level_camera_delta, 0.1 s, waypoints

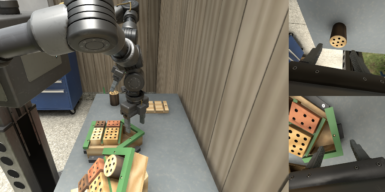R -30 456 580, 0 100 2, 68 -2 73, 70. L -159 427 886, -40 91 5, -14 -1 -99, 76. Base. Camera 1392, 1 48 88, 100 -1 0

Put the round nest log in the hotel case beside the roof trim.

R491475488499500500500 L499501499501499501500 B501500500
